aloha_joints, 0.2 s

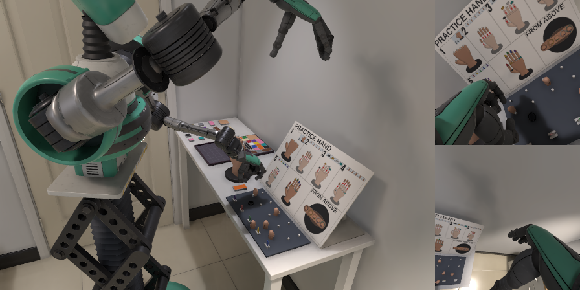R joints 123 16 -83 79 -96 95 -118, 492 13 630, 0 0 -100, 100 0 0, 96, tips 15 -12 123, 21 106 124, 4 106 125, -13 107 122, -28 104 102. L joints -1 37 -25 114 1 -74 62, 418 243 99, 1 -3 -100, -91 -42 1, 19, tips 17 -24 107, 17 -71 108, 6 -44 74, -10 -40 66, -21 -39 60. Torso joints 376. Base. Camera 336 -772 792, -4 88 -47, 100 5 1
[-0.021, 0.646, -0.431, 1.993, 0.015, -1.285, 1.090, 0.19, 0.017, -0.024, 0.107, 0.017, -0.071, 0.108, 0.006, -0.044, 0.074, -0.010, -0.040, 0.066, -0.021, -0.039, 0.060, 2.153, 0.286, -1.443, 1.374, -1.670, 1.659, -2.064, 1.00, 0.015, -0.012, 0.123, 0.021, 0.106, 0.124, 0.004, 0.106, 0.125, -0.013, 0.107, 0.122, -0.028, 0.104, 0.102, 0.376, 0.000, 0.000, 0.000]

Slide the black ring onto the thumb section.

[0.009, 0.557, -0.514, 1.836, -0.094, -1.202, 1.118, 0.19, 0.017, -0.024, 0.107, 0.017, -0.071, 0.108, 0.006, -0.044, 0.074, -0.010, -0.040, 0.066, -0.021, -0.039, 0.060, 2.153, 0.285, -1.443, 1.374, -1.669, 1.660, -2.063, 1.00, 0.015, -0.012, 0.123, 0.021, 0.106, 0.124, 0.004, 0.106, 0.125, -0.013, 0.107, 0.122, -0.028, 0.104, 0.102, 0.376, 0.000, 0.000, 0.000]
